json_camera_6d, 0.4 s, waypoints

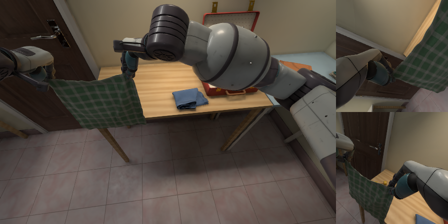R -143 -139 498, -37 53 76, -36 -84 40, 0, tips 20 51 153, 31 64 155, 4 57 153. L -428 -110 483, -46 37 81, -6 89 -45, 0, tips 20 -53 153, 32 -65 156, 6 -58 152. Base. Head -6 54. Camera 598, 0 -59 -81
{"right": {"position": [-0.143, -0.139, 0.498], "rotation": [-0.853, 0.129, -0.506, -0.364, -0.841, 0.400], "gripper": 0.000, "thumb": [0.020, 0.051, 0.153], "index": [0.031, 0.064, 0.155], "middle": [0.004, 0.057, 0.153]}, "left": {"position": [-0.428, -0.110, 0.483], "rotation": [0.886, 0.255, 0.387, -0.060, 0.892, -0.448], "gripper": 0.000, "thumb": [0.020, -0.053, 0.153], "index": [0.032, -0.065, 0.156], "middle": [0.006, -0.058, 0.152]}, "base": [0.000, 0.000, 0.000], "head": [-0.104, 0.942]}

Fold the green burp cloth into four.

{"right": {"position": [-0.147, -0.147, 0.492], "rotation": [-0.853, 0.128, -0.505, -0.364, -0.841, 0.400], "gripper": 0.000, "thumb": [0.026, 0.086, 0.137], "index": [0.028, 0.037, 0.142], "middle": [0.007, 0.049, 0.148]}, "left": {"position": [-0.434, -0.114, 0.479], "rotation": [0.886, 0.255, 0.388, -0.060, 0.892, -0.449], "gripper": 0.000, "thumb": [0.026, -0.088, 0.136], "index": [0.028, -0.037, 0.142], "middle": [0.007, -0.052, 0.149]}, "base": [0.000, 0.000, 0.000], "head": [-0.105, 0.942]}
